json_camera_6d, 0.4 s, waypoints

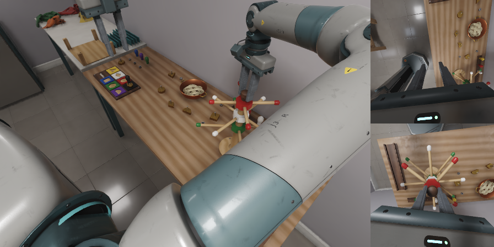R 217 -105 704, 5 67 74, -44 -65 62, 33. L -227 -250 658, 5 68 73, 76 -50 41, 44. Base. Camera 803, -5 -67 -74
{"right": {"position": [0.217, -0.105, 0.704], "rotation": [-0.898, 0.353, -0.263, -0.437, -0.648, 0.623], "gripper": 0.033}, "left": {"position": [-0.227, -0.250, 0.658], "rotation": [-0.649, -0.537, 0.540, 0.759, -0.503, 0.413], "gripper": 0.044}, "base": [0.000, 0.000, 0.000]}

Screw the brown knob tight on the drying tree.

{"right": {"position": [0.217, -0.104, 0.703], "rotation": [-0.825, -0.389, 0.411, 0.564, -0.627, 0.538], "gripper": 0.023}, "left": {"position": [-0.226, -0.250, 0.658], "rotation": [-0.649, -0.536, 0.540, 0.760, -0.503, 0.412], "gripper": 0.044}, "base": [0.000, 0.000, 0.000]}
